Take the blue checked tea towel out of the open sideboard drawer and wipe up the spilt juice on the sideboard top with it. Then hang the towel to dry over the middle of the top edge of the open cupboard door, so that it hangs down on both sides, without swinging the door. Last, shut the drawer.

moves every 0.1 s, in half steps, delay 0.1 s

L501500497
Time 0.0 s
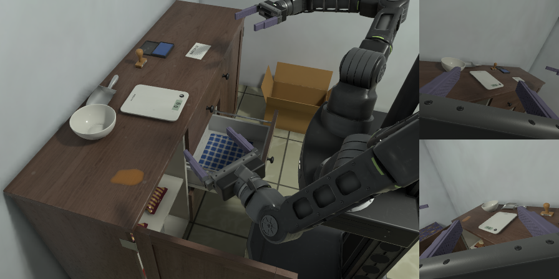C546 R535645545415507448448506585110e659626531 L500646392449507585585488552110e588575336

R497506492502502496500 L500500481500494500500
R495514480506504487500 L499500453500486500500
R493522466511506479500 L499498430500478500500
R492530460512508474500 L499500416500472500500
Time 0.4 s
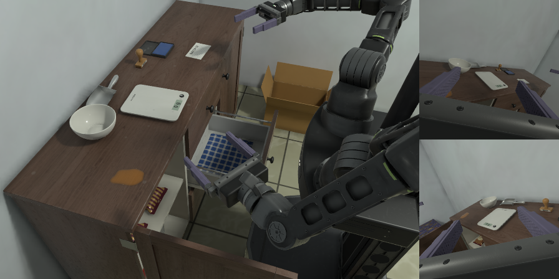C546 R533649541414517451451507587110e660619528 L500646383440507580579488560110e594576334

R490532457513510471500 L500500408500470500500
R490534457513510468500 L501500407500472500500
R490536457515510467500 L507500409500472500500
R491536459516510469500 L511500411500470500500
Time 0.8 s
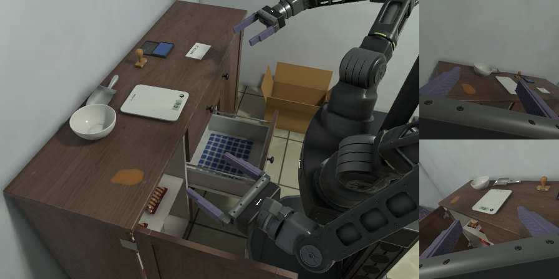C546 R531656532418541461460508591110e657602520 L500646362424507564563488576110e606578335

R491534459514510470500 L515500411500470500500
R492532458513510468500 L521500412500470500500
R494534459513510468500 L526500413500470500500
R494534459514510470500 L532500414500470500500
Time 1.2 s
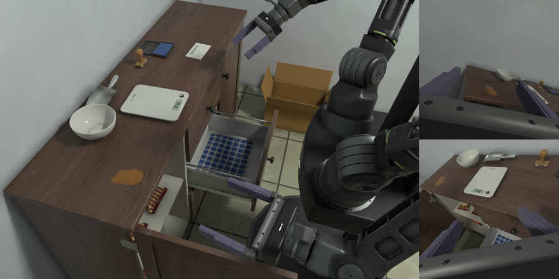C546 R529664523428564472470507595110e648585509 L505646343411507545544488589110e616579340

R492538458514510470500 L536500418500472500500
R492544458513510468496 L540500421500472500500
R490556457512512469500 L544500423500470500500
R489570455510512470491 L548500425500470500500e535506537
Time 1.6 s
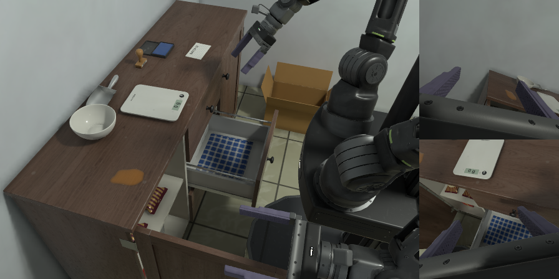C546 R528675513444582485479503598110e633574500 L514646324403507523522488597110e623580347

R489584455506512472500 L553500430500470500500e531504539
R489592460503512479485 L557498432500470500500e525502541
R489596467500512486500 L560500434500472500500e520500539
R489598474498510489494 L561500436500472500500e516500537
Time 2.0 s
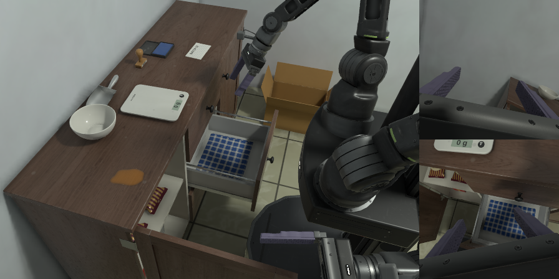C546 R525692505457590492487503599095e616571497 L525646311400507503502488599110e628580354

R489600479497510492500 L556498442500474500500e513500532
R490600480494510494494 L545498455500480500500e509500522
R490600480493510497500 L528500473500488500500
R488600481494510499496 L511500491500494500500
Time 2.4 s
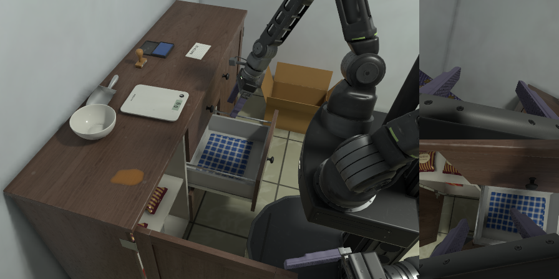C546 R523719499463592492497507600083e588581503 L537646299401507485485488598110e631580361

R488598484496510498500
R487598487497510499496
R486598490498510501500
R489600493499510503500
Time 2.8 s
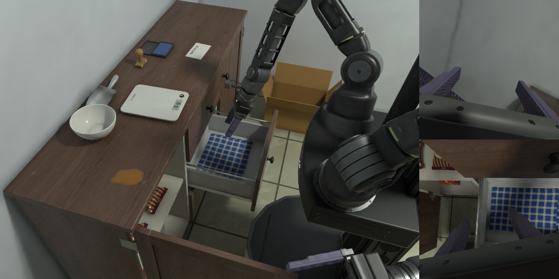C546 R520741495464593492505510599075e576601517 L537646299401507484484488598110e632580361

R491600496502512503500e466608544
R490600499503512505500e472610534
R491602501506512506500
R492602505507514507497
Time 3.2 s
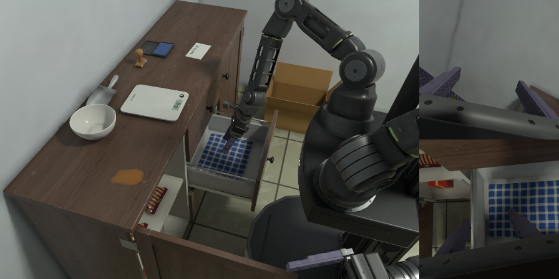C546 R518765494461592497513508599075e569626525 L537646299401507484484488598110e631580361

R493602507507514507500
R494602509510514508500
R495600510510512508500e495612489
R495596510510512508500
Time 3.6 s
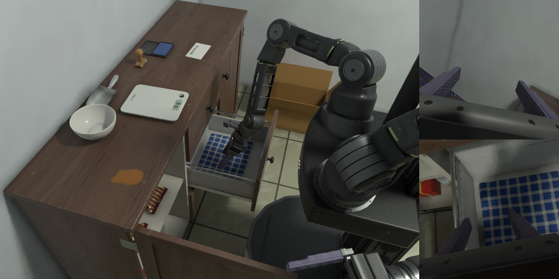C546 R517785495457590506522505597072e568647526 L537646299401507484484488598110e631580361

R494580509510512508500
R495560508508508505500
R500534507504504502500
R500512504
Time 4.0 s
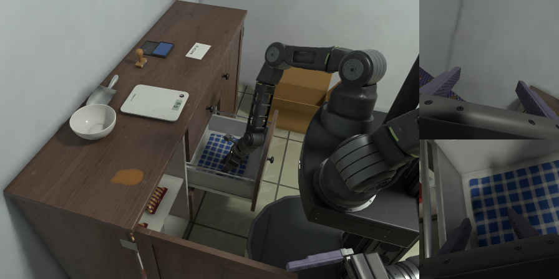C546 R516802496454588514530501595072e568668521 L537646299401507484484488598110e631580361

R499502503501500502500
hold
hold
R499506503
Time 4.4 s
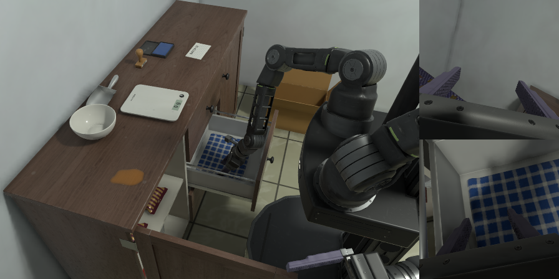C546 R516802496453587514530500595072e569669521 L537646299401507484484488598110e632580361

R496522505
R493532507
R493532507
R494532509
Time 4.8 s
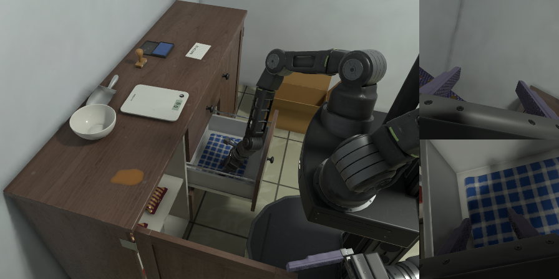C546 R514807497453587514530500595072e569672520 L537646299401507484484488598110e631580361

R494532509
R493532507500502500500
R494530506
R496520505
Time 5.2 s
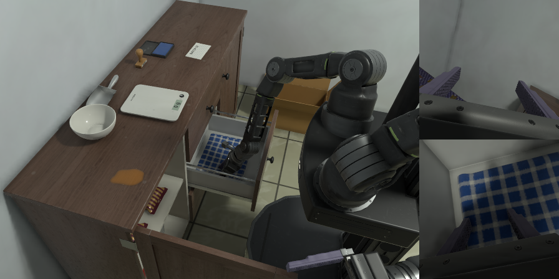C546 R513816499454587515531500595072e570680516 L537646299401507484484488598110e631580361

R498508501
hold
hold
R500504500502500499490
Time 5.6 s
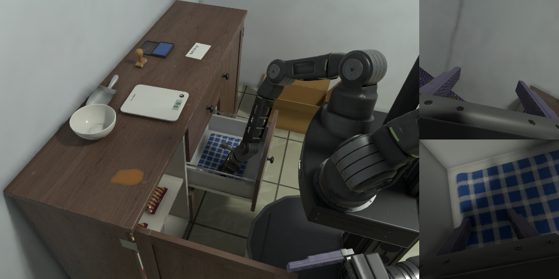C546 R513816499453587514531501595072e571681516 L537646299401507484484488598110e632580361

R500504500502500499490
R500504500502500499490
hold
R501504502502500499490
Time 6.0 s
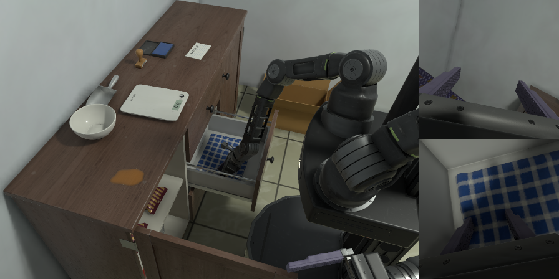C546 R512816499454587514530501595062e570681516 L537646299401507484484488598110e632580361

R501504502502500499490
R501504502502500499490
R501504502502500499490
hold
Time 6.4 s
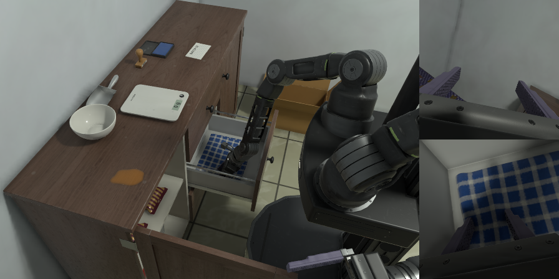C546 R512816499454587514530501595053e570681516 L537646299401507484484488598110e632580361

R501504502502500499490
R501504502502500499490
R501504502502500499490
hold
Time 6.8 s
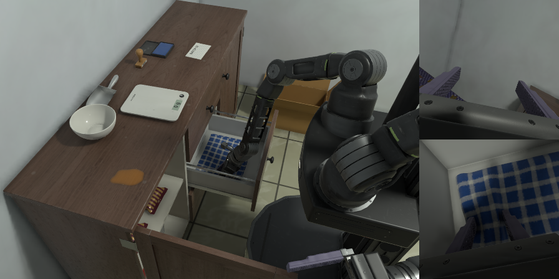C546 R512816499454587514530501595053e570680516 L537646299401507484484488598110e632580361

hold
R502506503502502499490
R504504502502502499490
R504504502502500499490
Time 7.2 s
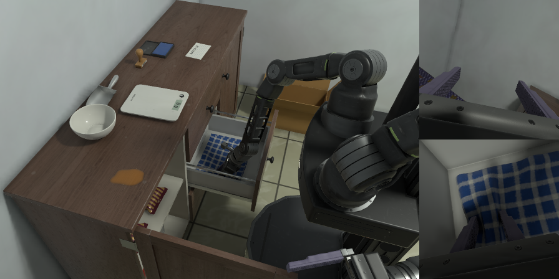C546 R512816499454587514531501595043e570681515 L537646299401507484484488598110e632580361

R501506502502500499490
R501504502502500499490
R501504502502500499490
R501504502502500499490
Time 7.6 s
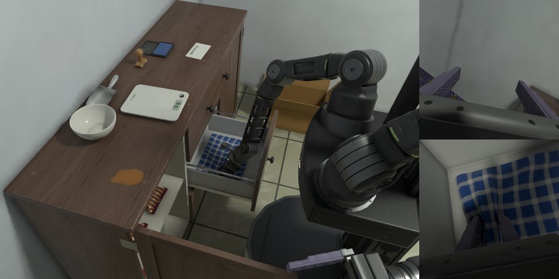C546 R512816500454587515531500595028e570681515 L537646299401507484484488598110e632580361

R502504499500500500490
R502504499500500500490
R502504499500500500491
R502504499500500500493
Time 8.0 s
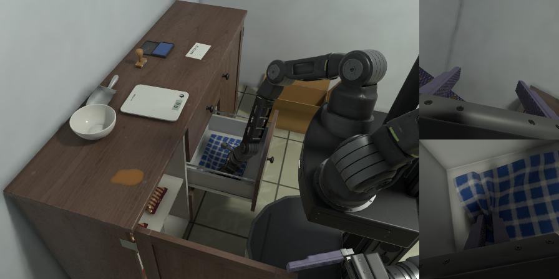C546 R512816500453587515531500595010e570681515 L537646299401507484484488598110e631580361

R502504499499500498495
hold
hold
R502498496e494494499
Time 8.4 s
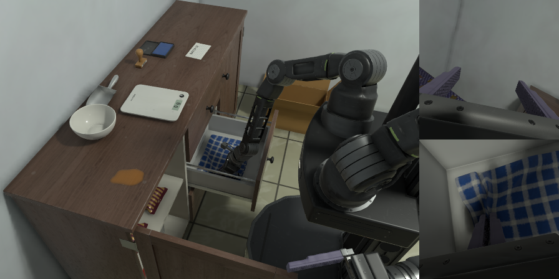C546 R512816500454587515531500595006e570681515 L537646299401507484484488598110e632580361

R504474495498500501500e493476511
R508446495
R511418495497502502500
R514402492495502503500
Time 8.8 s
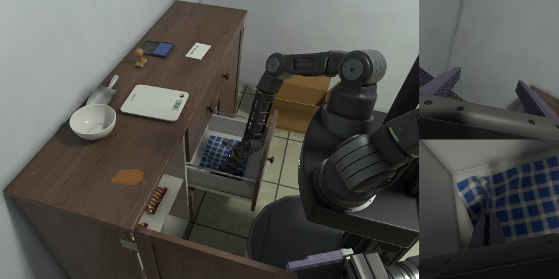C546 R514805499453587514531502595006e570671521 L537646299401507484484488598110e632580361

R514396492496502505500
R514394492496502505500e509416534
R513394490495500503500e506408525
R510394489495500503500e514412522
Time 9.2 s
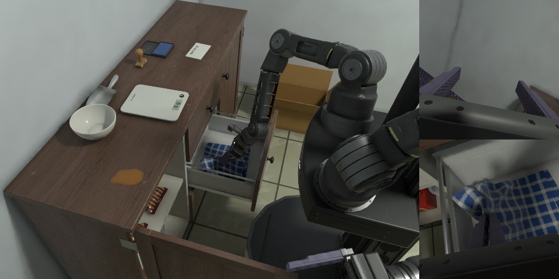C546 R517782497450586511532506595006e572652529 L537646299401507484484488598110e632580361

R506394487495502503500e518412517
R502394485495502503500e518412510
R496394479494502506500e514412500
R491398475493504507500e517416497
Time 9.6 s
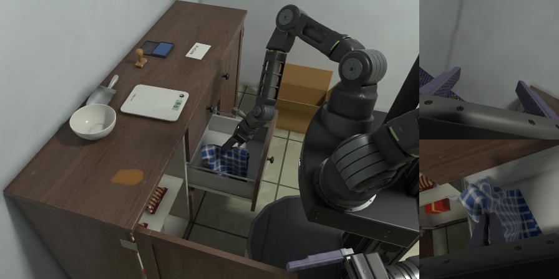C546 R518758493447585509533511594006e576632532 L537646299401507484484488598110e631580361

R485398472492504505500
R481400469492502505500
R480400468492502505500
R479400466492504505500
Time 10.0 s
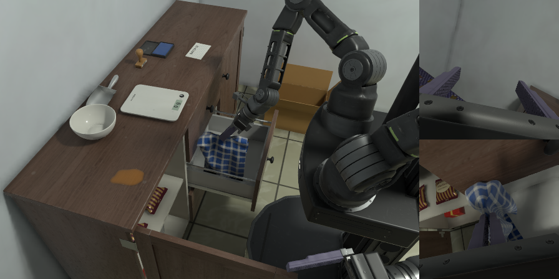C546 R514735486444583505535518592006e580613528 L537646299401507484484488598110e631580361

R477400467493504507500
R477402467491502508500
R474402466490502506500
R472402466490504506500
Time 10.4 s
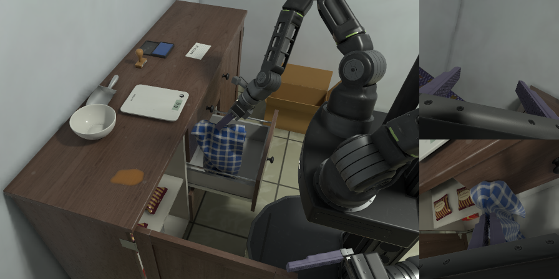C546 R509713479440580501536526590006e587595520 L537646299401507484484488598110e631580361

R467402466491504508500
R463404467489502509500
R460406466489502509500
R457406465489504509500
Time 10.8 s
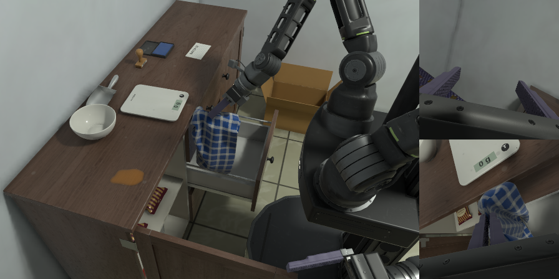C546 R501692471435576496536535586006e595582510 L537646299401507484483488598110e631580361

R453406466489504512500
R450410465489502512500
R446412466489502512500
R443414465487502513500
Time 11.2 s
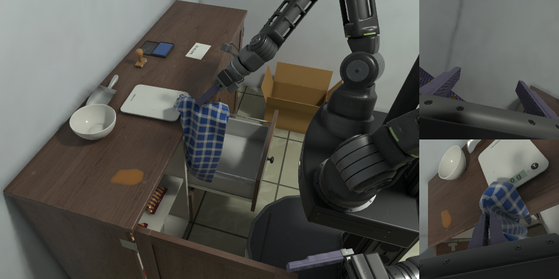C546 R490672463429570492535545582006e599577503 L537646299401507484484488598110e631580361

R439416467487502513500
R437416466487504513500
R438416465487504513500
R438416465488502515500
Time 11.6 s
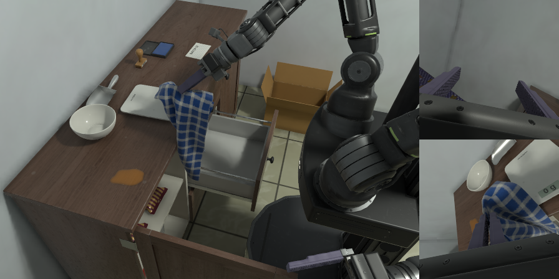C546 R476653455422562487532556576006e597577501 L537646299401507484484488598110e631580361

R439418467488502515500
R444426471487502513500
R456440478490502511500
R470458486494502509500
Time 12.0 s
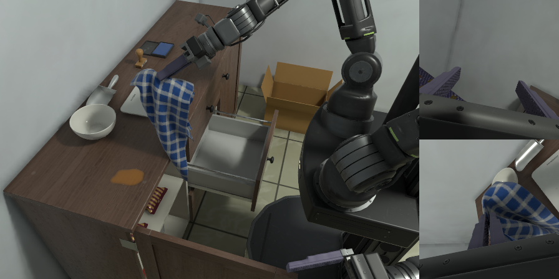C546 R464637449417553483528565570006e591579501 L537646299401507484484488598110e631580361

R486476492
hold
hold
hold
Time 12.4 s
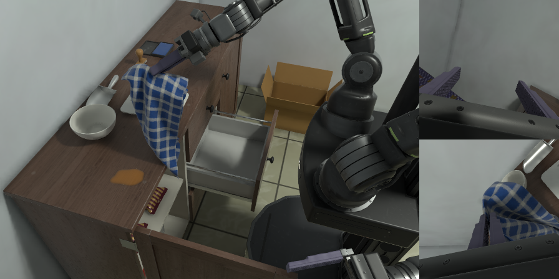C546 R462634447416551483527567570006e590579501 L537646299401507484484488598110e631580361

hold
hold
hold
hold
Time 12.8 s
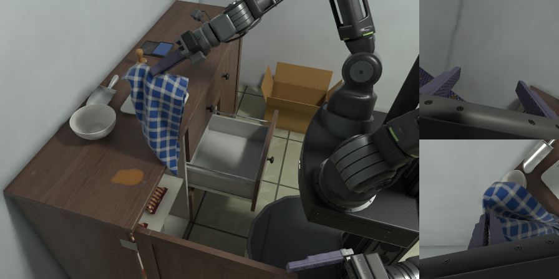C546 R462635447416552483527567570006e590579501 L537646299401507484484488598110e631580361

hold
hold
hold
hold
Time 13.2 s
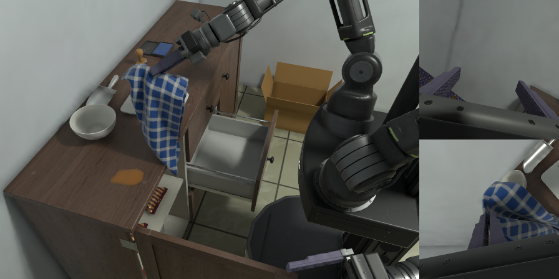C546 R462635447416552483527567570006e590579501 L537646299401507484484488598110e631580361

hold
hold
hold
hold
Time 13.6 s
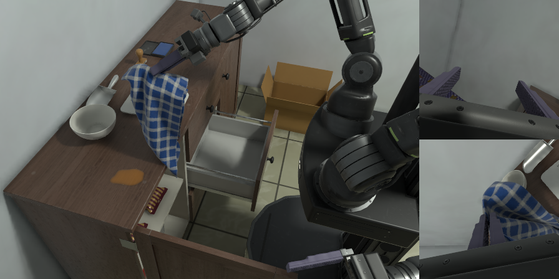C546 R462635447416552483527567570006e590579501 L537646299401507484484488598110e631580361

R497524488501496497500
R495552473502490496500
R491576463504484495500
R491590459505484492500e440540509
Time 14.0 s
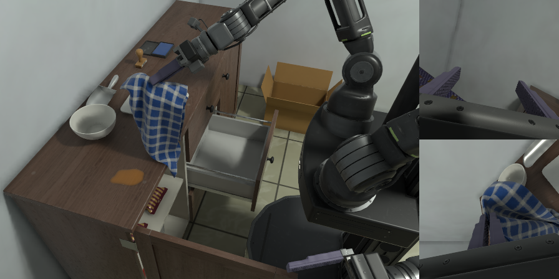C546 R461645442419554478524564573006e583583501 L537646299401507484484488598110e631580361

R486596455505486492500
R483596457504490495500
R478594457
R476592458
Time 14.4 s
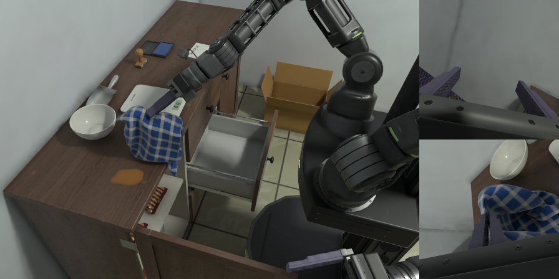C546 R457664433423559474521561576006e572591501 L537646299401507484484488598110e631580361

R471592461498502501500
R471588461
R471574464500502500500
R468560468
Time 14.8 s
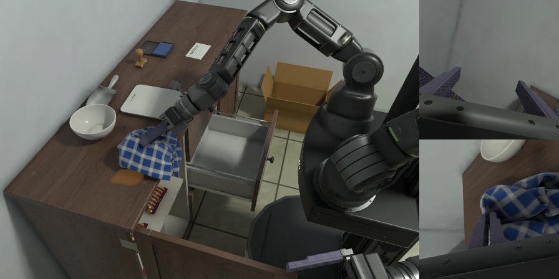C546 R451685424423559474522561576006e557607498 L537646299402507484484488598110e631580361

R467552469
R463546471
R453532473
R445520475
